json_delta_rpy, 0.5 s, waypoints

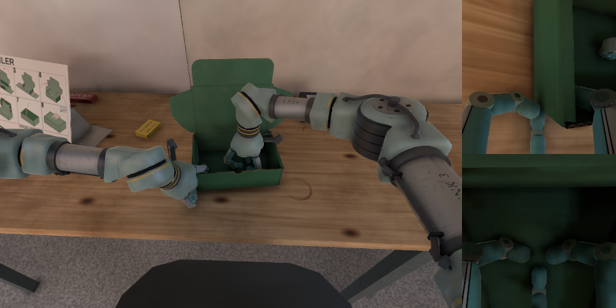R 573 -27 -2, 1 0 -100, -92 39 -1, 20, tips 0 -20 127, 15 9 127, -14 9 127. L 480 120 21, 48 -19 -85, 53 -71 46, 11, tips 0 20 135, 5 -5 122, -10 -8 131. Base. Head 2 45. Camera 105 4 522, 71 2 -70, 3 -100 0

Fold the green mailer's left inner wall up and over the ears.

{"right": {"position": {"x": -2.4, "y": -0.3, "z": -10.5}, "rotation": {"roll": -0.1, "pitch": 0.7, "yaw": 0.1}, "grip": 0.18, "thumb": {"thumb_x": 0.0, "thumb_y": 0.0, "thumb_z": 3.5}, "index": {"index_x": 1.0, "index_y": 0.5, "index_z": 3.6}, "middle": {"middle_x": -1.1, "middle_y": 0.5, "middle_z": 3.5}}, "left": {"position": {"x": 2.3, "y": -1.2, "z": 6.4}, "rotation": {"roll": -0.1, "pitch": -0.6, "yaw": 0.2}, "grip": 0.00, "thumb": {"thumb_x": -1.0, "thumb_y": -13.3, "thumb_z": -11.1}, "index": {"index_x": -10.3, "index_y": 9.0, "index_z": -8.4}, "middle": {"middle_x": 10.4, "middle_y": 6.2, "middle_z": -8.0}}, "head": {"pan": -0.1, "tilt": 0.0}}
